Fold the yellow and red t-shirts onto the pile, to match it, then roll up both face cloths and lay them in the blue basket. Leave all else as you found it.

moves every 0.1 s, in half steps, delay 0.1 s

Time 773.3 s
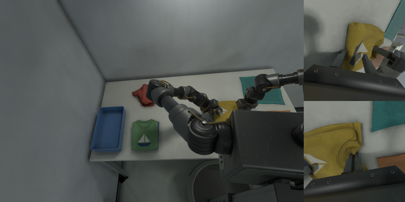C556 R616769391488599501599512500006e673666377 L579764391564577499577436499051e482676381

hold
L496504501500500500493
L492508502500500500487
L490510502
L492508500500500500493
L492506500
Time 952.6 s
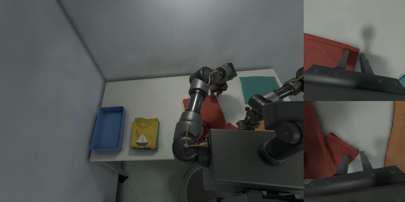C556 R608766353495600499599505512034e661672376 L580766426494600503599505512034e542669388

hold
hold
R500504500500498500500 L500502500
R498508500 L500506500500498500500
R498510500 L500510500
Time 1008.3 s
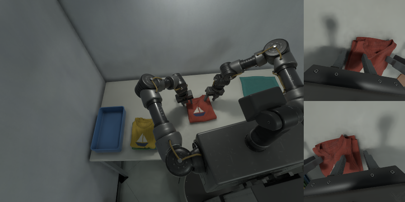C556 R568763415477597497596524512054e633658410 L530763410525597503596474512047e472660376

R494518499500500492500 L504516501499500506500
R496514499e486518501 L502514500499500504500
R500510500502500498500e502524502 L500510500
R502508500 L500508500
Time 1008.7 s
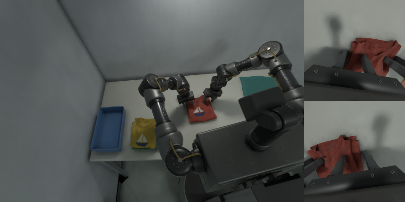C556 R566767415481598497597519512054e628660410 L531767411521598502597479512044e477662377

hold
R500504500
L500502500
hold
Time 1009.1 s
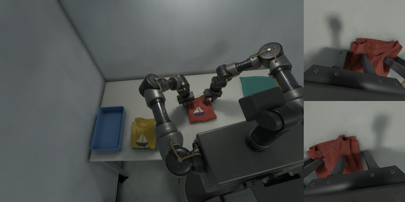C556 R566768415481598498597519512054e629663410 L531768411521598502597479512044e477663377

hold
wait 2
R500506502
R500508502500500498495 L502502500500500500495
R500508502 L502504502
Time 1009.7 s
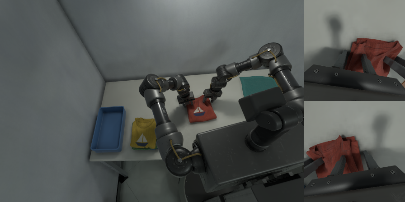C556 R566768415481598498597519512054e629663410 L531768411521598502597479512044e477663377

R498508500500500500500 L504504501500500498500
R498508500500500502495 L504504501499500496495
R496506501 L504504501501500494500
R498506500500500502495 L504502501501500494495
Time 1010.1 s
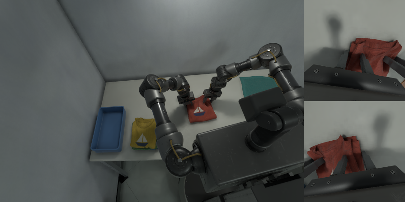C556 R565768415480598498597520512045e629664411 L532768411522598502597478512035e477663378

R496508501499500504500 L504504501501500494500
R498508500499500506495 L504504501501500494495
R496508499499500506500 L507504503500500492500
R496508499499500506495 L505502503500500490495
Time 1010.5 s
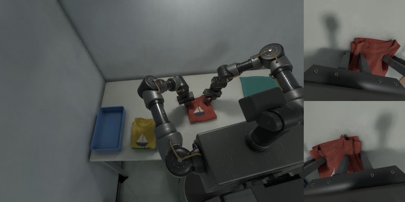C556 R564768415476597497596524512035e631665411 L532768411526597503596474512026e475664377

R496508499498500509500 L507504503502500489500
R498508500498500511495 L504502501501500487495
R496508501499500513500 L505504503501500485500
R496508501499500513495 L503504504502500489495
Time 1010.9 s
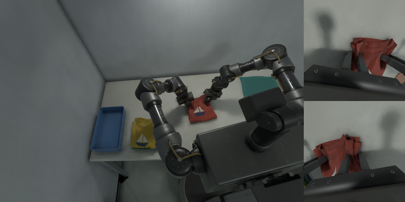C556 R564768414470595496594531512027e635666411 L533768411533594504594467511016e471666376

R494510499499500513500 L503506504501500494500
R498510498498500509495 L502504502500500498497
hold
R498510500500500500495
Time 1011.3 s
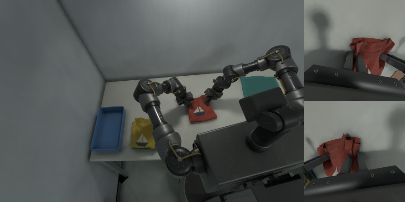C556 R563768414463593495592538511019e640669410 L534768411537593504592463511010e469668375

L498504502500500500497
R500510500500500498495
R502510502
hold
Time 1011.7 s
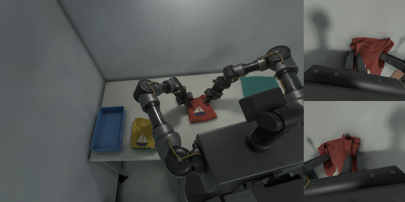C556 R563768414462593496592538511015e640669410 L534768411537593504592462511008e468668375

L496506501500500500497
R502510500500500498495 L496506501500500500505
R504510501 L494508501498500502505
L496508501498500502500
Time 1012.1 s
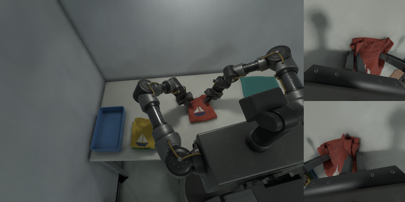C556 R563768414462592495592538511014e640669410 L534768411538592505592462511006e468668374

L496506501498500502505
R502512500500500498496
hold
hold
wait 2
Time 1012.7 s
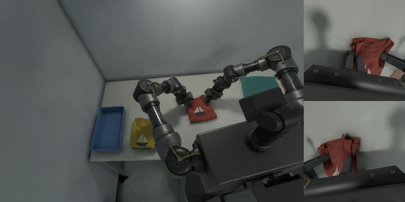C556 R563768414462592495592538511013e641669410 L534768411538593504592462511007e468668374

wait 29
R504508501501500496500 L496504503500500502500
R504504499503502495500 L496500503502498502500
R502496500503502495505 L498492500
R502488500504502497500 L498484500502498502500
R502476498506502499500 L500472498507498503500
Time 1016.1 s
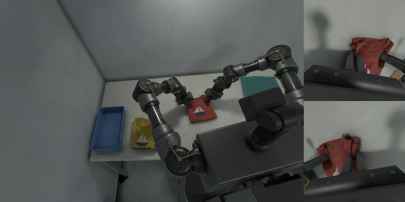C556 R563767414463593497592537511013e640668410 L534767411537593505592462511006e467667374

R503466493510504500505 L501462496511496502500
R502454489515506501500e505460497 L502450489515494501500e481458490
R501444485515506501500 L499444486515494501500
R500438482515506501500 L500440482515494503500
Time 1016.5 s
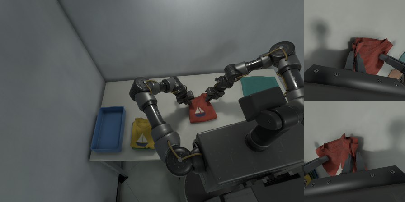C556 R564760413463593505593536511011e642663410 L534759410536592514592463511006e465662373

R501438477515506501500 L502440479515494503500
R503438475517506503500 L503438475517494503500
R504438472517506503500 L504436472516494501500
R502436473515506501500e490442490 L504436471513494501500
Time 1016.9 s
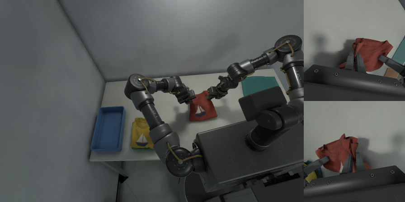C556 R564747409462591517593536511011e642653409 L534747405533591525592463511006e461652370

R502436473510504500500e485436487 L502436473511496502500
R503438475508504500500e485436485 L503438475509496502500
R503444477508504500500e487442484 L501444477508496500500
R503464485e490462490 L503464485
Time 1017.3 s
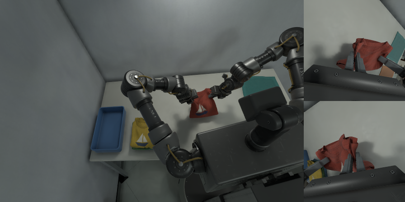C556 R565735403462589525593536511011e640641406 L535734400532589533592463511006e460642366

R501484494 L501484494
R500498500500500500500
hold
hold
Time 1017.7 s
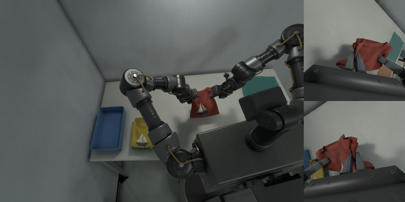C556 R565731402463589527593536511011e639637405 L535731399532588535592463511006e460638365

hold
hold
R498500498
L500500500
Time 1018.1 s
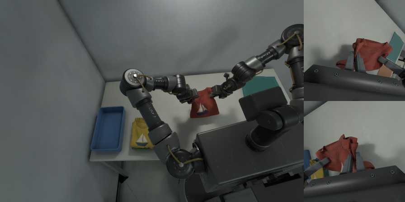C556 R565731402462589527593536511011e639637405 L535731399532588535592463511006e460638365

hold
L502498498
hold
hold
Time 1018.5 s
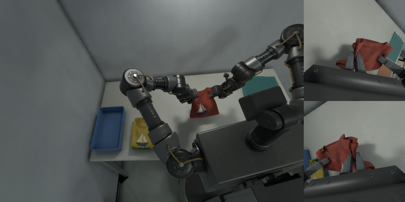C556 R565731402462589527593536511011e639637405 L535731398532588535592463511006e460638365

hold
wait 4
R494492499500508500500 L493494508500508500500
R488486501498516500500 L484488513500516500500
R482480500498520500500 L477480519500520500500
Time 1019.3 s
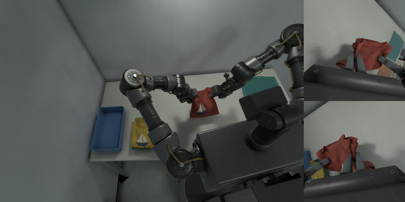C556 R564730402463589528593536508011e638636405 L535730399532588534592463508006e459638365

R478480501498520500500 L476478521498522500500
R478478501500520500500 L478478523498522500500
R476476501500520502500 L479478525498522500500e484488483
R474474501498524502505 L477474527498524500500
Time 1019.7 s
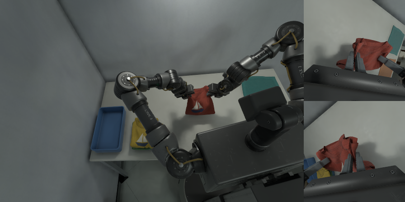C556 R560726402467589532593536495011e630631403 L530726404537589527593463495006e454638361

R467470501498526502500 L472470530498528500500
R465468499498528500500 L472468530498530500500
R463468500498530500500 L470470533498532502500
R462470502498530500500e441466472 L472470532498532502500
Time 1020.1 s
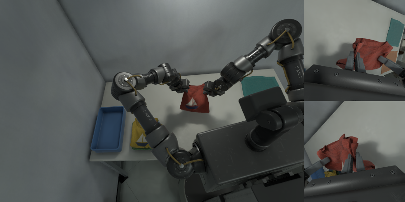C556 R553721402472589536590537478011e620624399 L525720409541589519590463478006e452635358

R462474502498530502500e443472471 L474472532498532500500
R462478502498530502500e445478473 L476478530498530500500
R464484502498528502500e448488476 L476484530498530500500
R464488504498526500500 L477490527500528500500
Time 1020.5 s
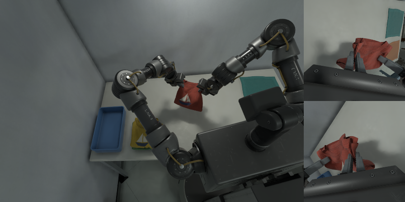C556 R546716403479589540583538459010e608619393 L519715416543590508584463460006e454633359

R468496503498522500500 L481496525500524500500
R470498502498520500500 L484500522498520502500
R472500502498520502500 L486500519498520502500
R474500501498520502500 L487502517498522502500
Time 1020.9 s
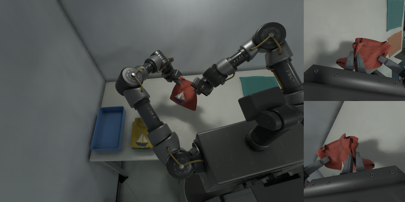C556 R539715403485590541576537447010e599619390 L515714421544590500576463447006e458632361

R478500501498518502500 L489502515500520500500
R486498501500512500500 L491502508500512500500
L496500503
L500498498500502500500
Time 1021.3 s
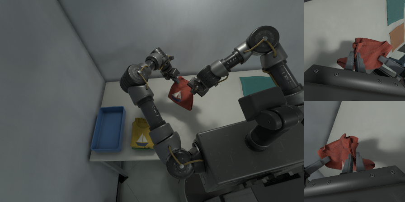C556 R535715404489590542570538439010e593620388 L513715423543590495570463439006e463632364

L502498500
hold
hold
hold
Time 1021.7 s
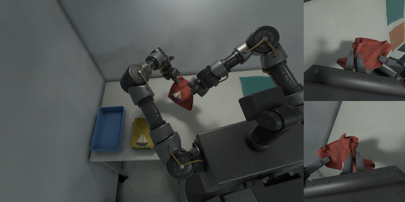C556 R536715404489590542570538439010e593620388 L514715423543590495570463438006e464632364

hold
R500500502 L500500500
hold
hold
hold
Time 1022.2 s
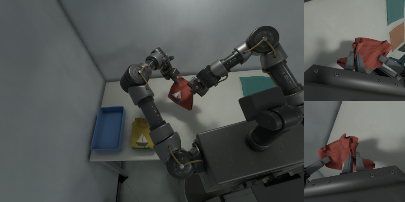C556 R536715404489590542570538439010e593620388 L513715423543590495570463438006e464632364

hold
L500500498
hold
L500500500 B500500502
B500500509
B500500521
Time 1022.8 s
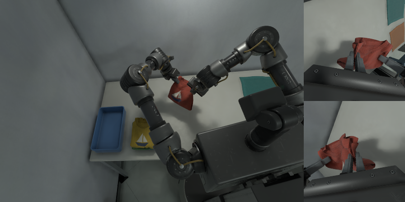C556 R535715404489590542570538439010e593620388 L513715423543590495570463438006e464632364

L498500498 B500500535
R495500497 B500500547
L495498497 B500500558
L495498497 B500500566
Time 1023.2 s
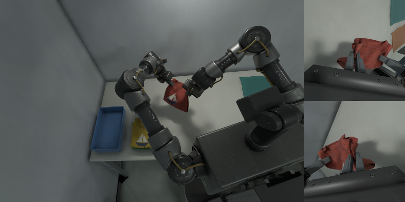C556 R528715401486590541574538444010e584620389 L504715419543590498574463443006e457632355

R500498498 B500500573
L500500498500498500500 B500500577
R500498498 B500500581
L500500498 B500500582
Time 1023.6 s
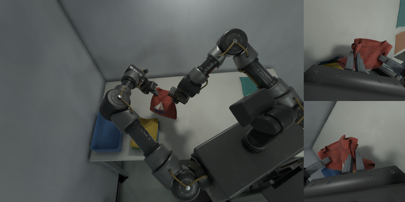C556 R503715388477590537584538461010e562620389 L476715400543590508584463461006e445632330

B500500579
B500500576
B500500570
B500500562
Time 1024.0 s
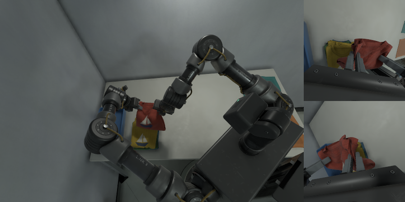C556 R482715372470590532590537479010e538620384 L454715378541590516591463480006e437632299

R502500502 L502498502 B500500553
L502498502 B500500542
R503500504500498500505 L503498504 B500500530
B500500517
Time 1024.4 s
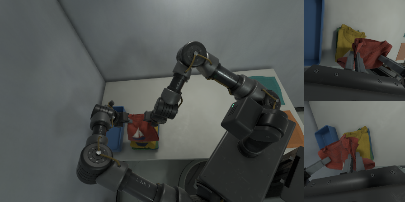C556 R468715354465590526593538496010e523620378 L439715355537590524593463496006e437632278

L503500505
R503500504
hold
hold
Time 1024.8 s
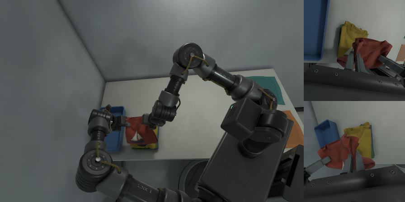C556 R466715351464590525593538500010e520620377 L437715352536590525593463499006e437632275

hold
hold
hold
hold
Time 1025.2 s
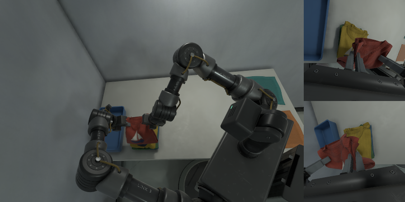C556 R466715351464590525593538500010e520620377 L437715352536590525593463499006e437632275

R500512500 L500512500498500500500
R498524498498500500500 L498524500496502501500
R496532499 L496532501496504503500
R496532501496500499500 L497530505
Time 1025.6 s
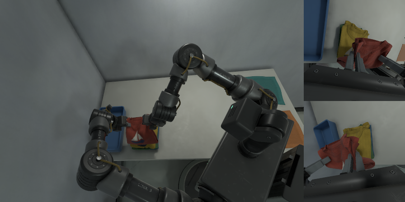C556 R466717351464590525593538499010e519621377 L437717352536590523593463499006e437633276

R501530504496500499500 L499528506496502503500
R501528506496498501500 L502528508495502503500
R502526512496498501500 L500528510495502503500e504524528
R501528516494498501500 L501528516495500503500e504528528
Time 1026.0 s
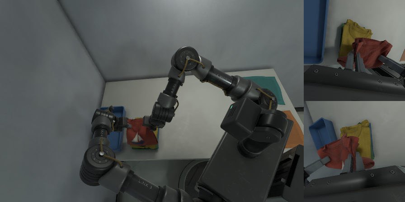C556 R466723352464591522593537498010e518626379 L436723353535591520594465498006e438636280

R500530520494498501500 L500530518495500503500
R501534522496498499500 L501532522495502503500
R501534526496498499500 L501534526496502503500
R502534528496498501500 L502534528496502503500
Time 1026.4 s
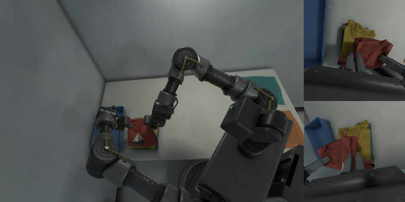C556 R466729356464591519593537498010e518631385 L436729356534593517594466498006e439642287

R502534528496498501500 L500536529496500503500
R501536526496498501500e507526531 L502538528495502503500
R501536526494496501500e509524531 L501538524
R501536522e509528531 L501536522496502503500e519540541
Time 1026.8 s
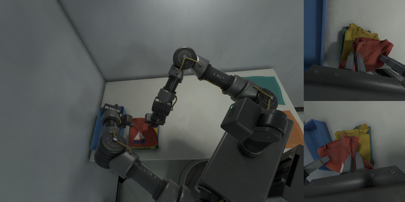C556 R466736361463592516593537498010e519637392 L437736362532594514595468498006e443648295

R500534520496498499500e506530529 L500534520496500503500
R499532516496498499500e505528523 L500532518494500501500
R501528516496498501500 L499528515494502501500
R502528512496498501500 L501526512
